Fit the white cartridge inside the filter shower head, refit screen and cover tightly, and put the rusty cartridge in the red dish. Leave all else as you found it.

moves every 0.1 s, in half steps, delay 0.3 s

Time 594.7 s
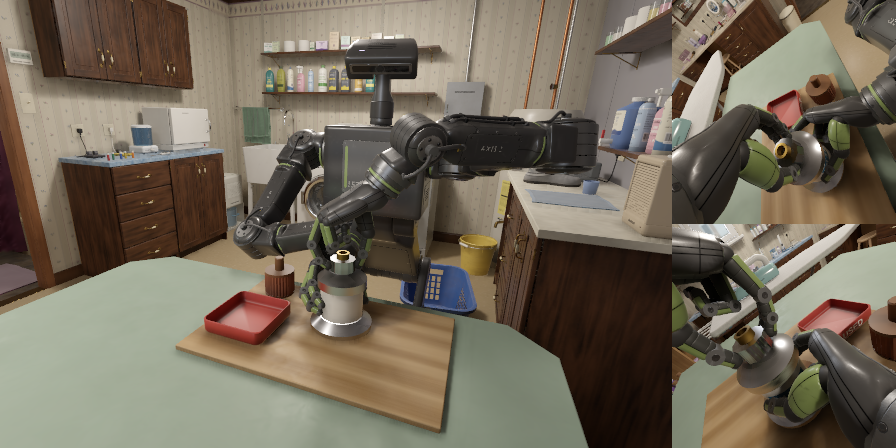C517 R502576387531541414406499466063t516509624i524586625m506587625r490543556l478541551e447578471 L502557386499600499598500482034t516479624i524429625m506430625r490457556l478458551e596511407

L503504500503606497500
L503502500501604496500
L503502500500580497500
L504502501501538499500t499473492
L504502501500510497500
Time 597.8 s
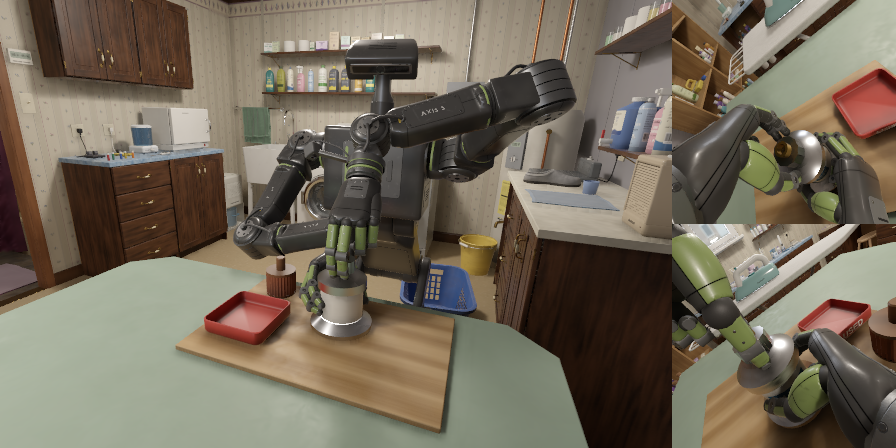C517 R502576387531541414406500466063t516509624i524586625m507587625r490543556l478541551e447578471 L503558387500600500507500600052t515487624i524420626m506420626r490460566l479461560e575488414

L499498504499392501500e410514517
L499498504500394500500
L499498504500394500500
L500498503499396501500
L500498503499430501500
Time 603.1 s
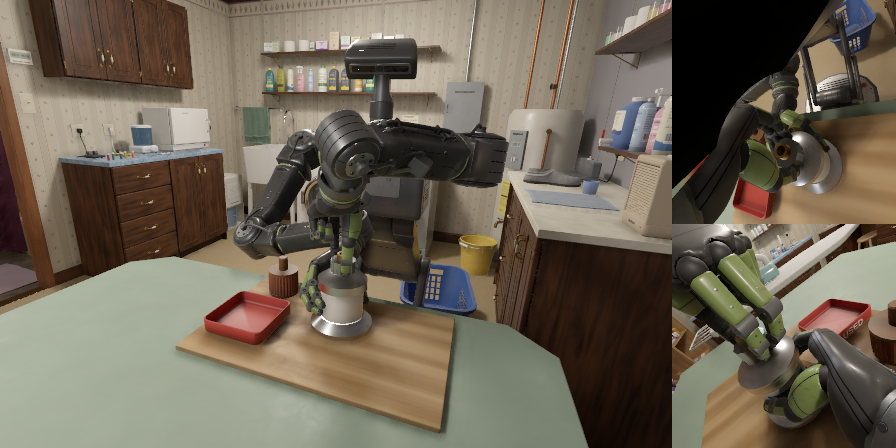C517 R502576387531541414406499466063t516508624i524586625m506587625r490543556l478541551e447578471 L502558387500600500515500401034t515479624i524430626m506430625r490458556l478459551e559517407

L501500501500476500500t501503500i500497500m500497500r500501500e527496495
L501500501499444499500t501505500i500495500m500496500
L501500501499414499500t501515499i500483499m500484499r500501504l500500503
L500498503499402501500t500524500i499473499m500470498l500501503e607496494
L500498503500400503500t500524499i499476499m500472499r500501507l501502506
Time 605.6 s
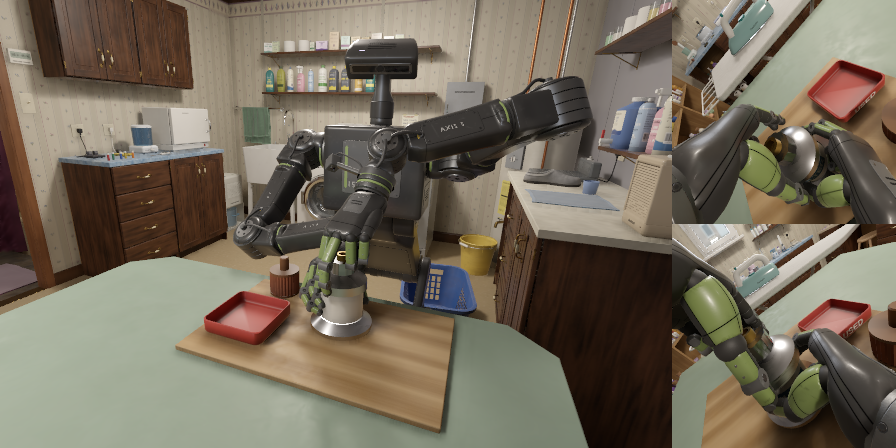C517 R502576387531541414406499466063t516508624i524586625m506587625r490543556l478541551e447578471 L503564387500600500557500582096t515510623i524396625m506397625r490460566l479461559e591496411

hold
L500498503t500497501i500502500m500503500
L500496503t500492501i500504500m500505500
L500496503i500505500m500505500
Lt500495500i500505500m500505500
Lt500496500i500505500m500505500
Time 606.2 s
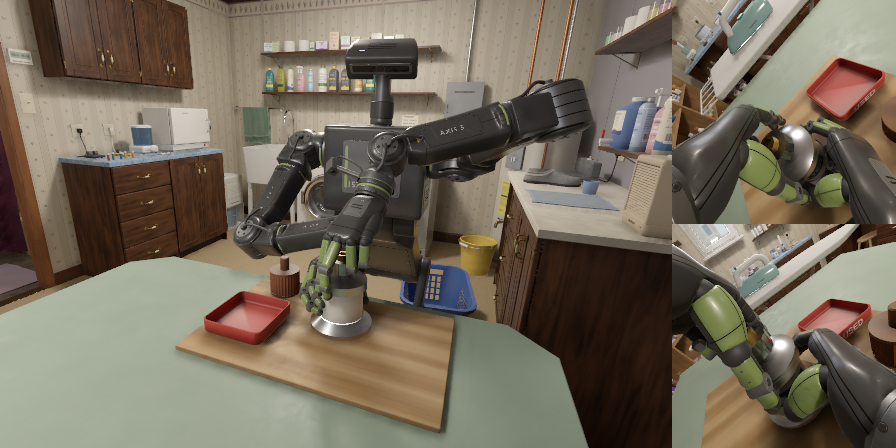C517 R502576387531541414406499466063t516509624i524586625m506587625r490543556l478541551e447578471 L503565387500600500557500582095t515508624i524398625m506398625r490460566l479460559e591497410

Lt500496500i500505500m500505500
Lt500495500i501500500m500505500
Lt500499500i500499500m500500501
Lt500484501i499510501m500508500r500500499l500500499
Lt501466498i499519501m500518499r500500497l500500497
Lt503452492i498526500m500525496
L499498501500502500500t503453491r500500497l501499497
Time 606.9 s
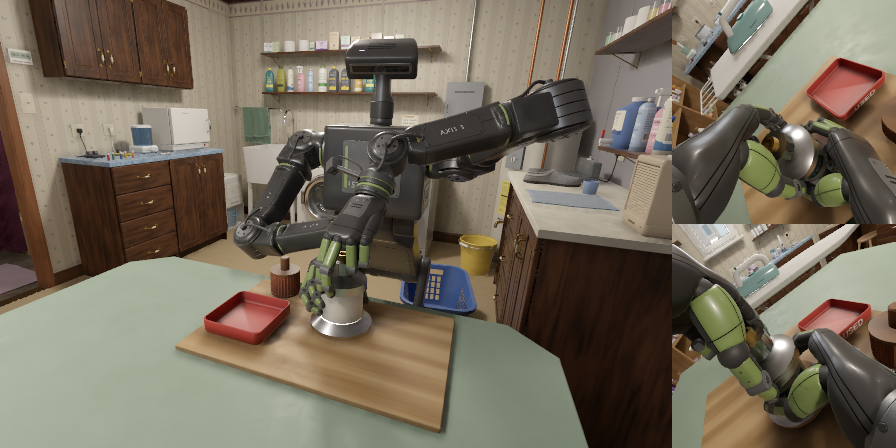C517 R502576387531541414406499466063t516509624i524586625m506587625r490543556l478541551e447578471 L503565387500600500557500582080t515499624i524404625m506405626r490460566l479460559e591497410

L500498503500518500500i498525499r500500497l501499498
L500498503501536499500m500524496l501499498
L500498503501552499500r500500497l500500498
L499500504500560500500
L499500504500560500500t500454491r500499497l500500498
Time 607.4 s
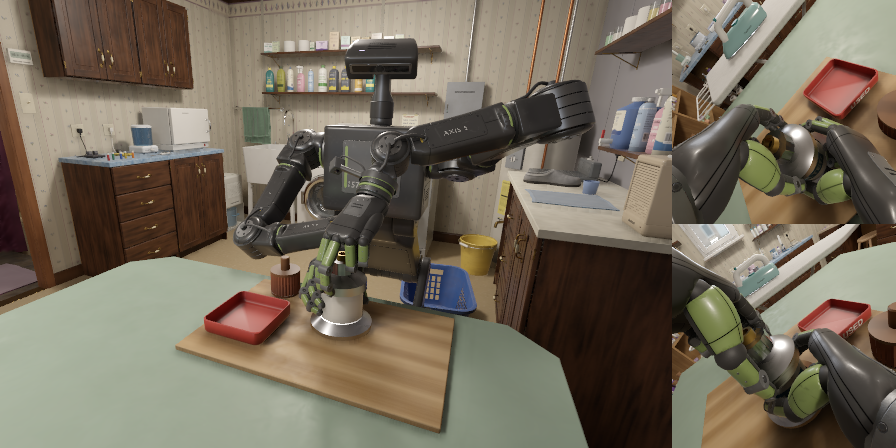C517 R502576387531541414406499466063t516508624i524586625m506587625r490543556l478541551e447578471 L503565387500600500565500576075t516496625i524406626m506407625r490460561l479460555e592497410

Rt504558479 L497500506500556500500e513524495
L497500506501548501500
L499500507503538500500t496454490r499499498l500499499
L499500507501532499500
R500500500500496497500 L497500509500528500500t492455490i501527499l500499499
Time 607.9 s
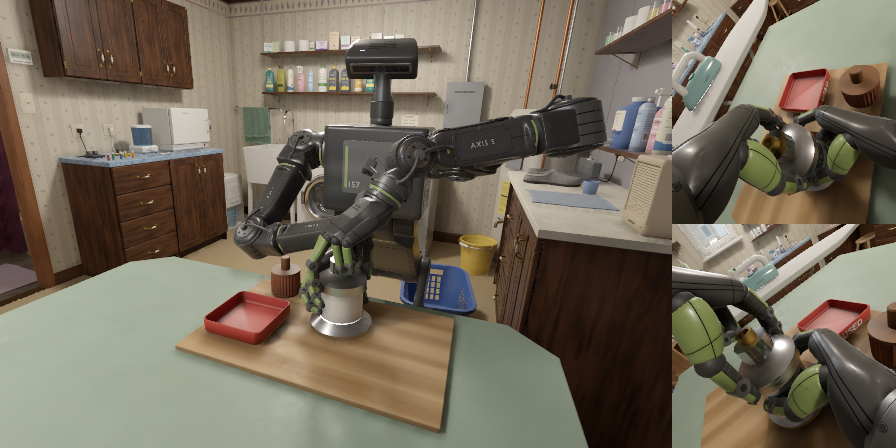C517 R502576387530541414406499467063t516508624i523586625m506587625r490543556l478541551e447578471 L503564386500600500595500532075t519496625i522406625m505407625r491459558l479459552e599505409

L499500510500518500500t489455490r500499499
Lt486455490
hold
Lt487455490i503528499m504523496
Rt500546488i499476496m500477496 L499500510501506499500t495467496i501521501m502517498
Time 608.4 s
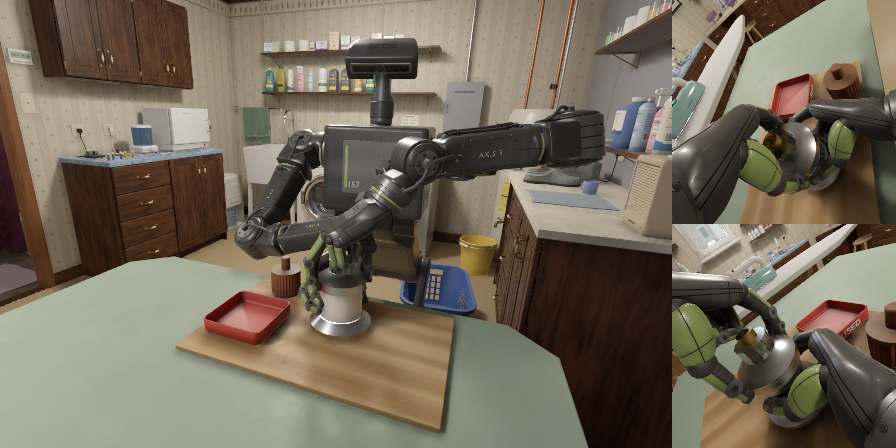C517 R501576387529541413405499468063t516508624i523586625m506587625r490543556l478541551e448578470 L503564386500600500598500518074t522495625i520405625m503408625r490458556l478458551e599508408

Rt500516499i500492500m500492500 L499500510501498499500t496488500i501507501m501506500
Rt500499500i500501500m500501500 L500500511499490499500t500501500i500499500m500499500
R503498500t500498499i499503500m500503500 L499498510499490499500t501502500i500497500m500497500
R500496500t500496499i499505500m500505500 L499494507501494499500t502504500i500495500m500495500
R499494501t500483499i500516500m500516500r500498504l500500503 L499474504t499511499i501493500m502490500r500500503l501502502e496482504
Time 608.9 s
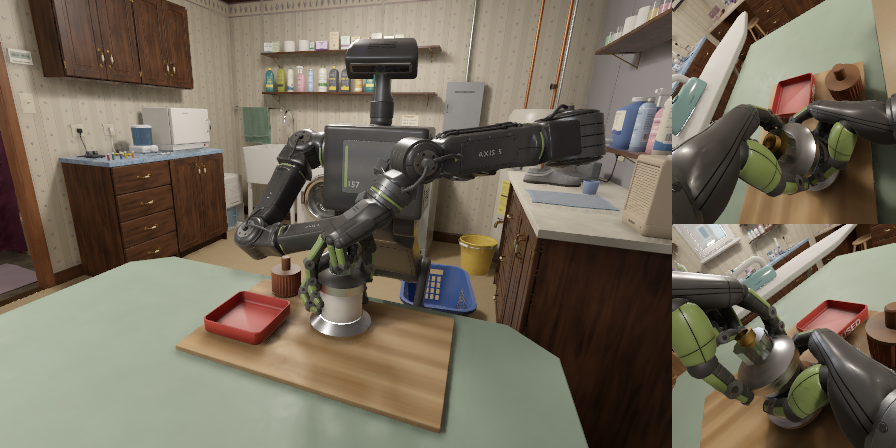C517 R501576387529541414405499468065t516507624i524586625m506587625r490543556l478541551e448578470 L503565386500600500598500522076t520497625i520405625m503407625r490457556l478458551e599508409

Rt499482499i500516500m500518500r500499504l500499503 L499454504500498500500t496509499i502496500m503493500r500501504l500501503
R500494503t499490500i501508500m500510500r500498507l501498506 L499440504t495505499i502501500m502498500r500502507l501502506
R499490504t499500500i500499500m500498499l501499503 L500434503t497500500i502503500m501502500r500501504l500501505
R493478516504498501500t500504501m500495500r500500503l500500503 L506436500t498499500m501502500r500500503l500500503
R487464532509498505500i500499500r500500502l500500502 L514438500499500501500r500500502l500500502
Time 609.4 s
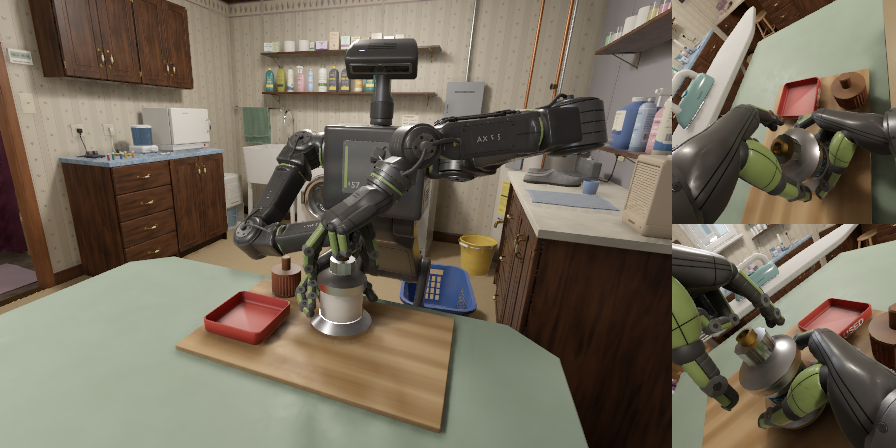C517 R502575387532541414406500465096t515488623i523604625m506606625r490541561l478540555e447578471 L503556387500600500596500527095t517508624i522398625m505398625r490459560l478460555e599502410

R483456542511498505500r500500502e480480492 L524444498493494510500r500500502
R482452543513496504500 L534456499489486517500r500500502
R475456545516494507500r500500501l501500501 L545462499487484523500l500500501e573500533
R465462546519494509500 L552464497487484526500r500501501
R451470550524492512500 L555464497485482527500r500501501
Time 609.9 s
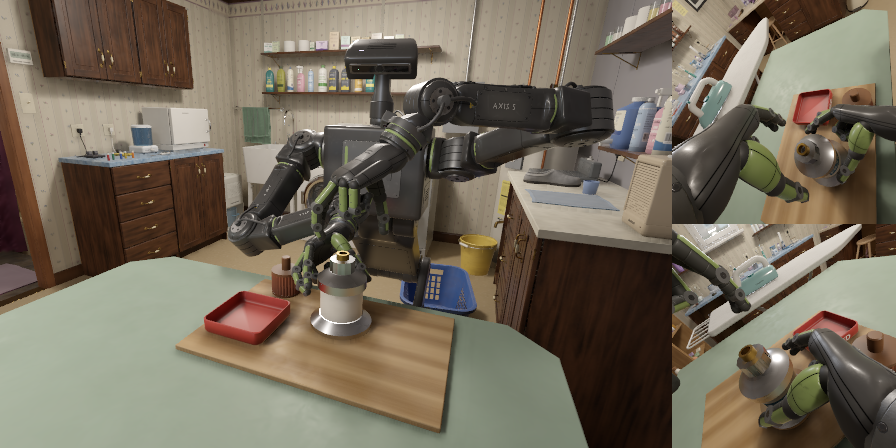C517 R499568394532547418407500464094t515492624i523601625m506601625r490540565l478540558e444576470 L507542386495600497595506530093t515507624i523400625m506399625r490459564l478461559e603499413

R439478550529490513500e449470513 L555466497485482527500
R431484550532488516500e444466519 L551468496485484525500
R429488549530488517500e431448521 L547470497488486522500
R435494546529490516500e427434522 L537476499491488516500
R443500540529490513500e439438525 L525482499492490512500
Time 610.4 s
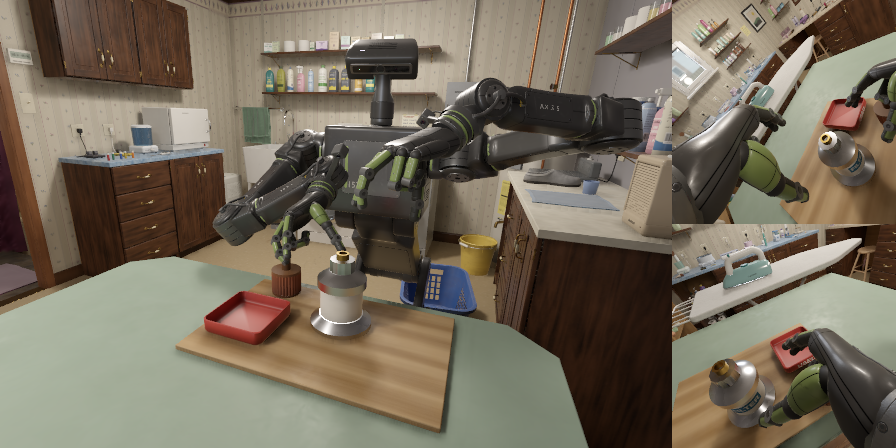C517 R485560409532570436411500455094t515492624i523601625m506601625r490540566l479540559e431567472 L522531384470593479582536543093t515507624i523400625m506399625r490460566l478461559e628504426

R468516522523492511500e461456515 L513490501496494507500
R489528506516496509500e480470503
R499518501509498505500e493484499
R500504500
hold
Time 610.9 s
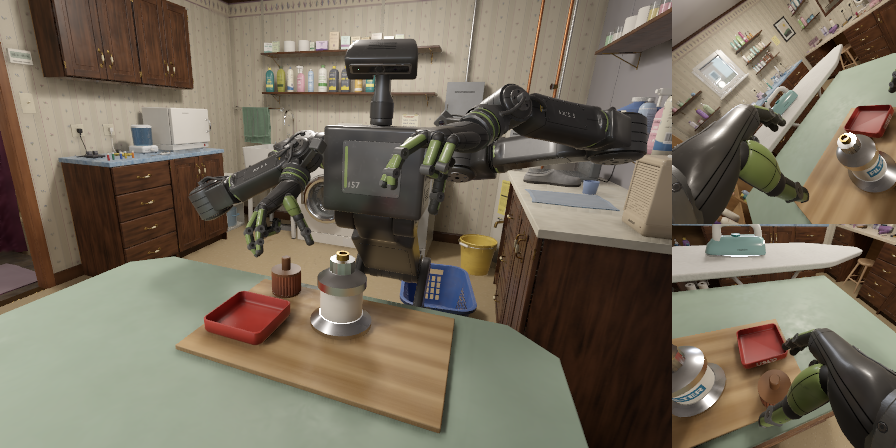C517 R473563417527585455414500449094t515492624i523601625m506601625r490540566l479540559e418555477 L528528383463588471575547547093t515507624i523400625m506399625r490460566l478461559e635508431

R500498503
hold
hold
L497498503
hold
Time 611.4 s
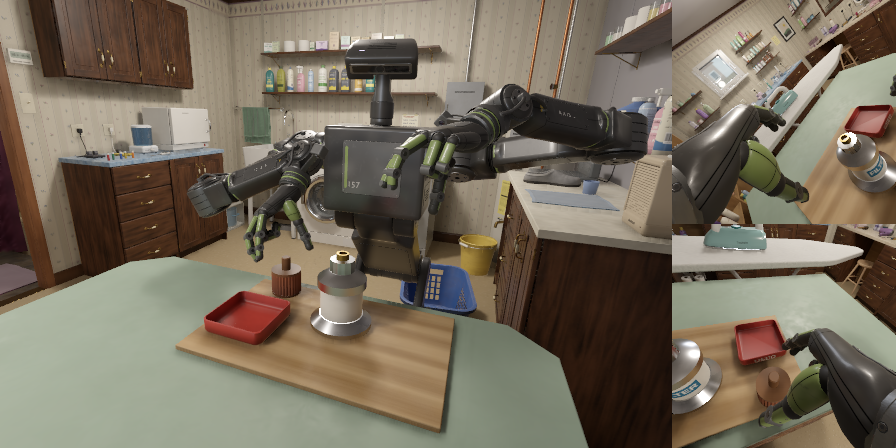C517 R473564417526587457415500448094t515492624i523601625m506601625r490540566l479540559e417553477 L528528383463588471575547547093t515507624i523400625m506399625r490460566l478461559e635508431

L497496503
hold
hold
hold
R501516499t500506500i500495500m500495500e496496504
R504534496e495496506
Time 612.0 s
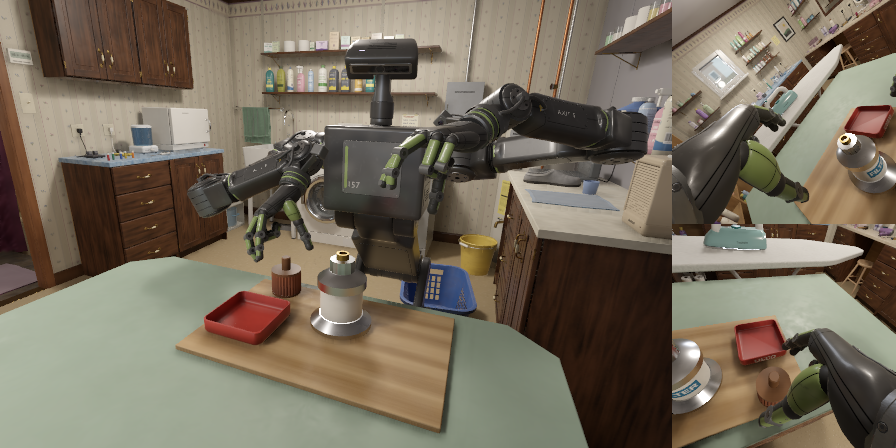C517 R473564417526587457415500448094t515492624i523601625m506601625r490540566l479540559e417553477 L528528383463588471575547547093t515507624i523400625m506399625r490460566l478461559e635508431

R504538496t500506500i500496500m500495500e493500507
R504536496i500499500m500499500
R503532497t500510501i500495501m500495500r500500499l500500499
R503530500t499500500i500498500m500499500r500500501l500500501
R500516500t500498500r500500501
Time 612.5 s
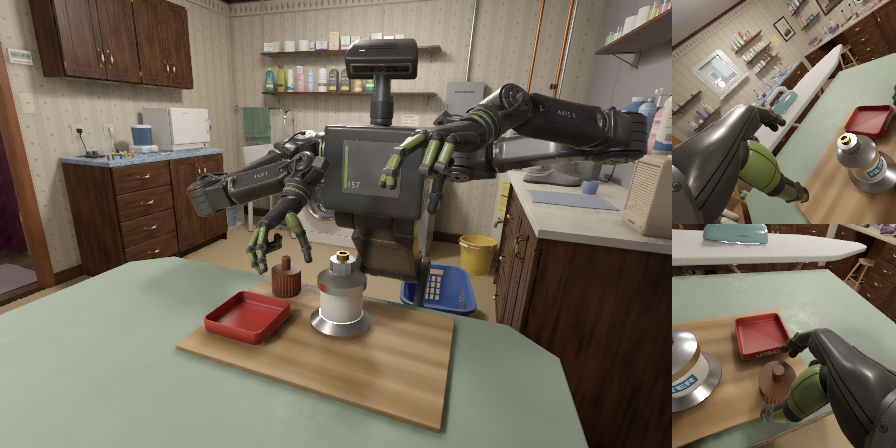C517 R474573416526587457415500448082t515499624i523596626m506596625r490540566l479540559e417554478 L528528383463588471575547547093t515507624i523400625m506399625r490460566l478461559e635508431

R499504501
hold
hold
Rt500505500i500495500m500494500
Rt500511500i500489500m500488500
Rt500511500i500489500m500488500
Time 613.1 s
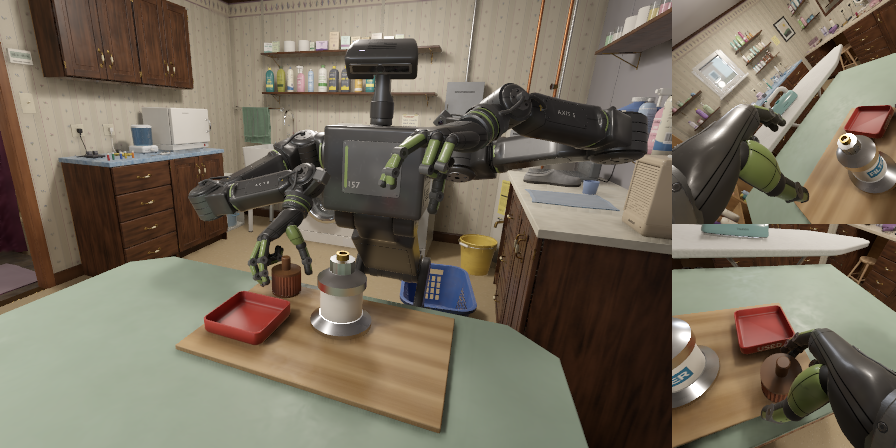C517 R475577415526587457415500448080t515500625i523594626m506595625r490540566l479540560e417556479 L528528383463588471575547547093t515507624i523400625m506399625r490460566l478461559e635508431

Rt500511500i500489500m501489500
Rt500503500i500496500m501495500
Rt500498500i500499500m500499500
Rt500507499i500497499m500497499r500500499l500500499
Rt501517498i500493499m500493498r500500497l500500497
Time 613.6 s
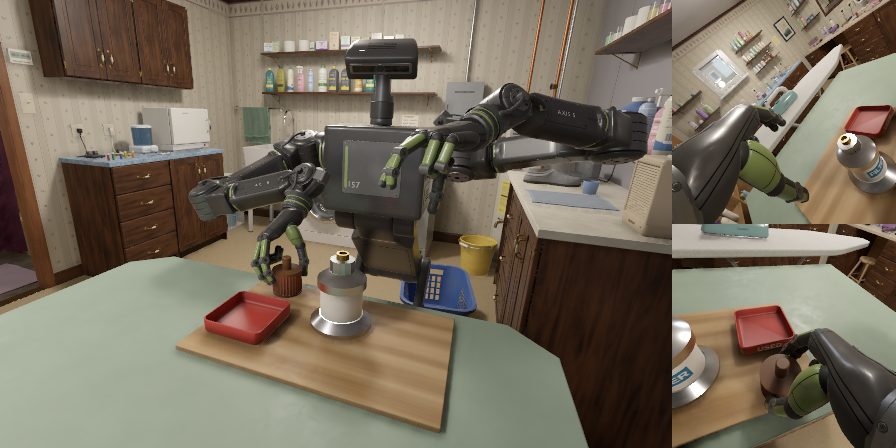C517 R474577415526587457415500448055t515511625i523581626m506581626r490540566l479540560e417556479 L528528383463588471575547547093t515507624i523400625m506399625r490460566l478461559e635508431

R500494503t501523497i499490499m500490498
R500476503t501521497r500500497l501500497
R499454499t501522496i499487498m499487497r500500497
R494444489r500500497l501501498
R489444476r500500497l500500498e497452480
R480462454e491446486
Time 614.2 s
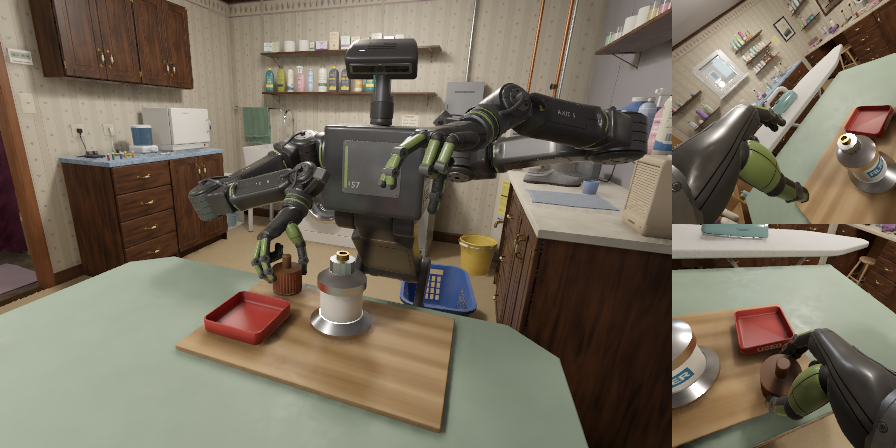C517 R475574415526587458415500448052t515513624i524580625m506580625r490540563l479540556e417554478 L528528383463588471575547547093t515507624i523400625m506399625r490460566l478461559e635508431

R470482433t502523497i499489499r500500497l500500498e491466495
R465496423e500486494
R465498423e507494490
R466498428m500489498r499501498l500501498e508494488
R471502437e508496488
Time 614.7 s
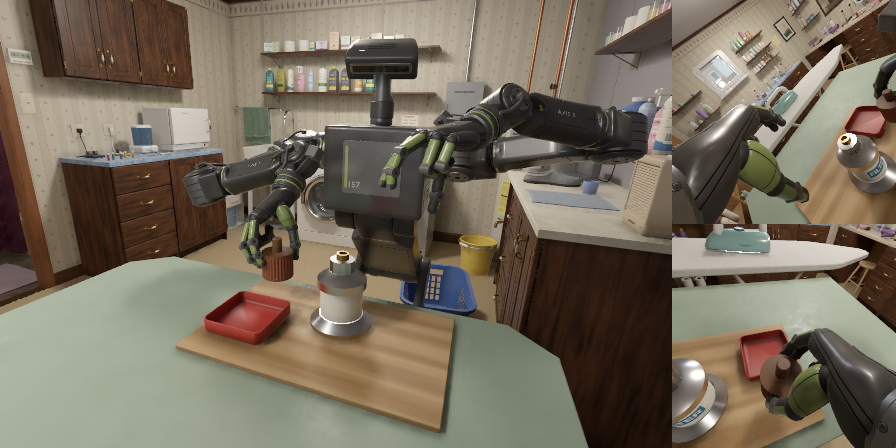C517 R469564403526587458415500448052t515512624i524579625m506579625r490540559l479540553e416545474 L528528383463588471575547547093t515507624i523400625m506399625r490460566l478461559e635508431

R482514461e505502494
R494522486m500488497r500502499l500501499
R499516499
hold
hold
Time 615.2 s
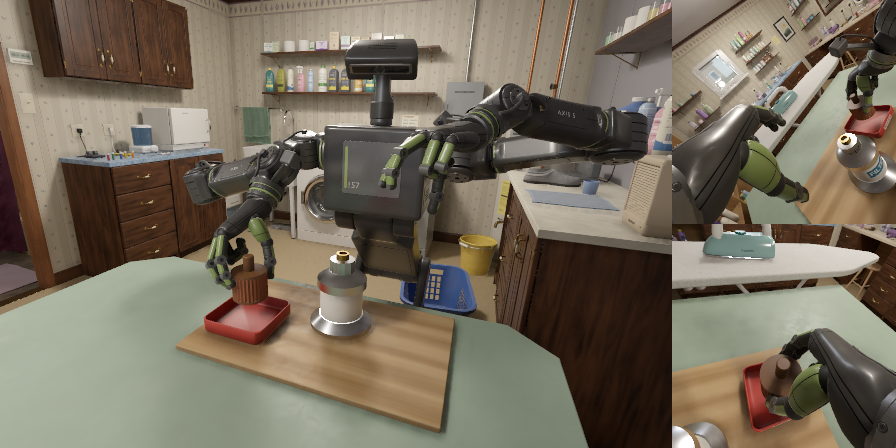C517 R462566387526587458415500448052t515512624i524579625m506580625r490541557l478541551e418544472 L528528383463588471575547547093t515507624i523400625m506399625r490460566l478461559e635508431

hold
R499510501
R499522501
R497524503
R497520503
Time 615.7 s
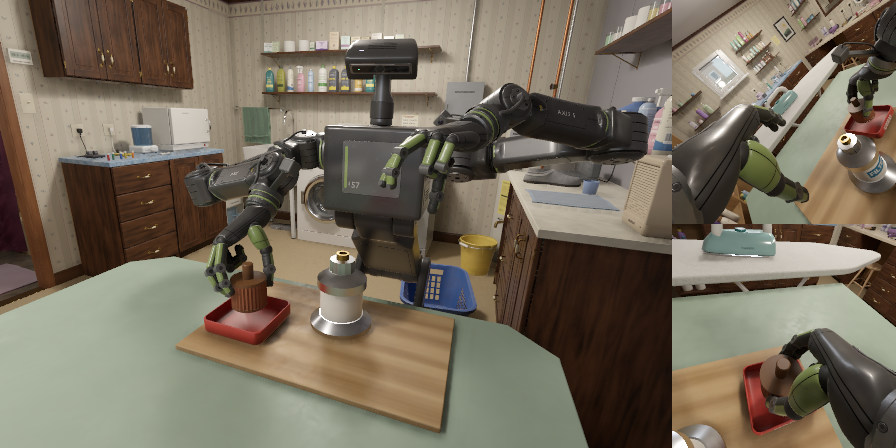C517 R462569386526587457415500448052t515512624i524579625m506580625r490543556l478542551e418546472 L528528383463588471575547547093t515507624i523400625m506399625r490460566l478461559e635508431

R499516501t503523496
R500514503
R500508503
hold
hold
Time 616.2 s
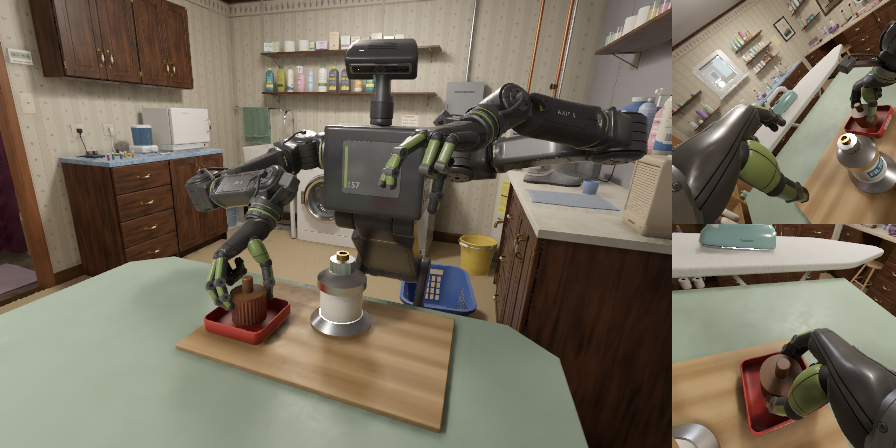C517 R462575386526587458415500448052t515512624i524579625m506580625r490543556l478542551e418548473 L528528383463588471575547547093t515507624i523400625m506399625r490460566l478461559e635508431

Rt501517498i499491499m500491498
Rt500506500i500497500m500497500
Rt500499500i500501500m500501500
R499494501t500497500i500503500m500503500
Rt500496500i500505500m500505500
R499492504t500485500i500517500m500516500r500500503l500498504
R496476507r500499504l500499503
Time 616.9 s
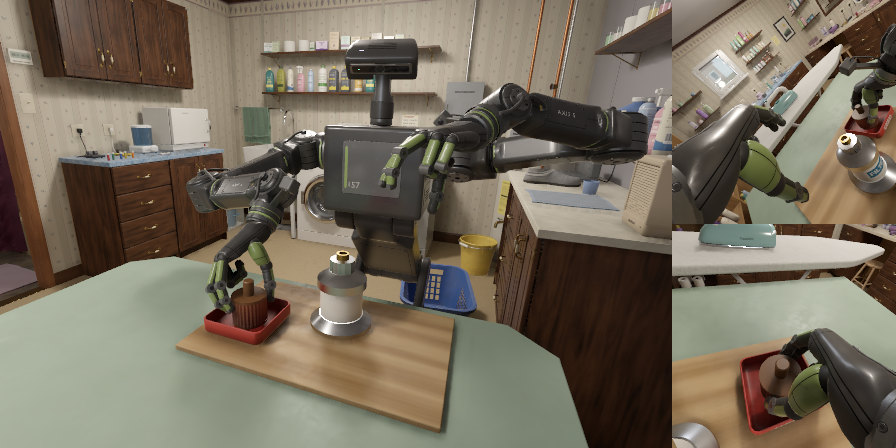C517 R462576386526587458415500448056t516510624i524581626m506581626r490543556l478542551e418549474 L528528383463588471575547547093t515507624i523400625m506399625r490460566l478461559e635508431

R493456510t499491499r500498507l501498505
R493444513r500499504
R492440517r500501503l500500502e487466502
R489438523r500500502l500500502
R487436529r500500502
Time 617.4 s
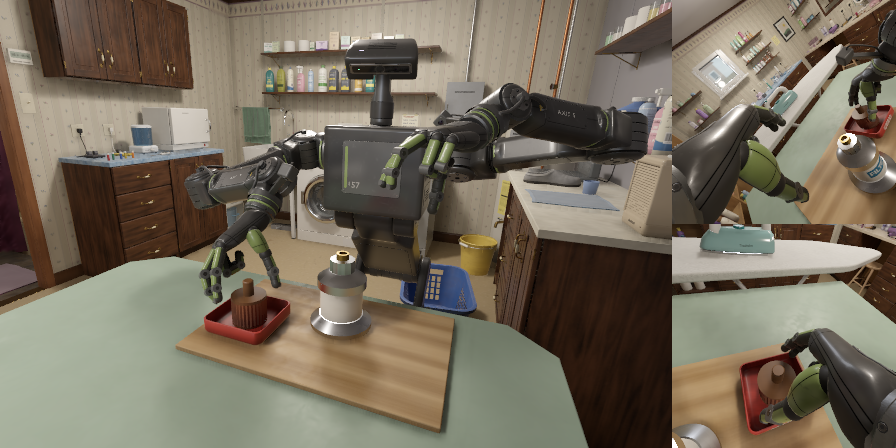C517 R461567388526587457415500448086t515496624i524597626m506597626r490541562l479539556e417546474 L528528383463588471575547547093t515507624i523400625m506399625r490460566l478461559e635508431

R486434536t500501501l500500502
R483434542r500499501l500500502
R486446536r500499501
R490462526r500499501
R495482514
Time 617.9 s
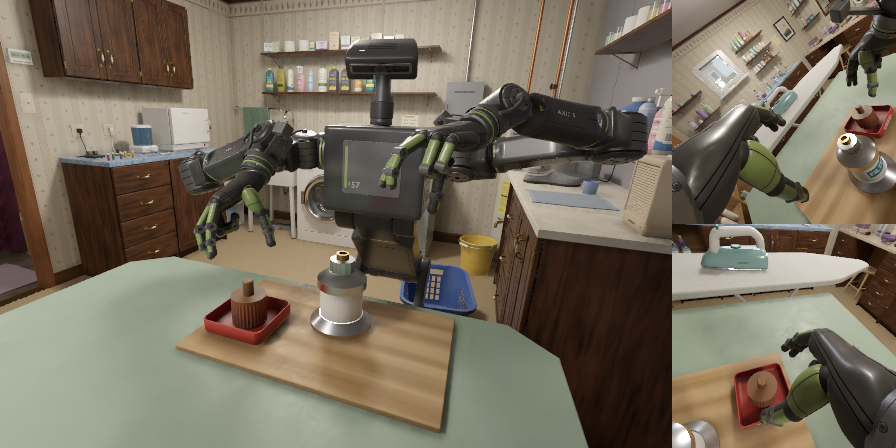C517 R458552395526587457415500448087t515496624i524598626m506597626r490541565l478540558e414538475 L528528383463588471575547547093t515507624i523400625m506399625r490460566l478461559e635508431

hold
hold
hold
R500498503
hold
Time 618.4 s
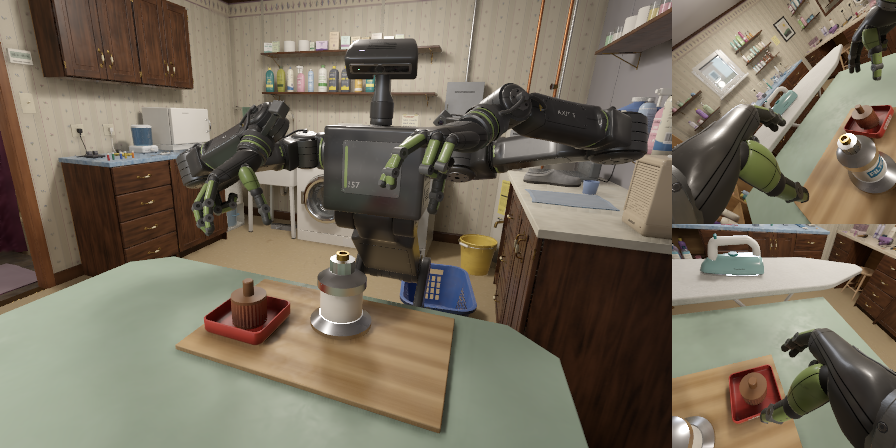C517 R456545399526587457415500448086t515497625i524598626m506597626r490540566l478539559e411535478 L528528383463588471575547547093t515507624i523400625m506399625r490460566l478461559e635508431

hold
hold
hold
hold
hold
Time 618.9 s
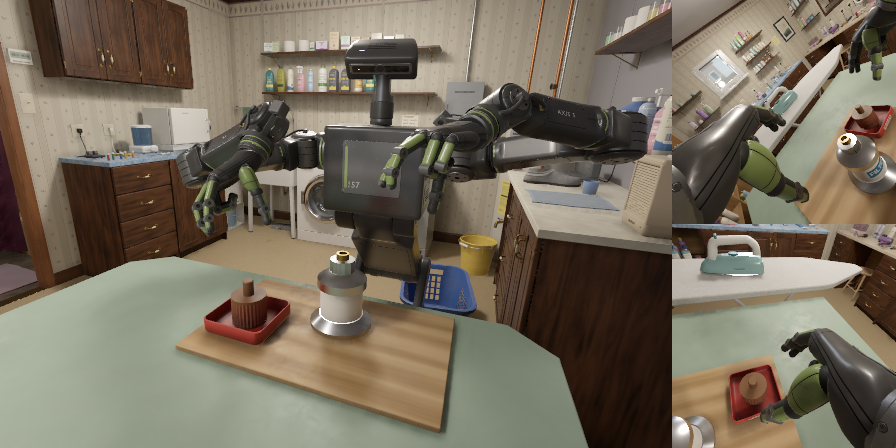C517 R456545399526587458415500448086t515497625i524598626m506597626r490540566l478539559e411535478 L528528383463588471575547547093t515507624i523400625m506399625r490460566l478461559e635508431

done
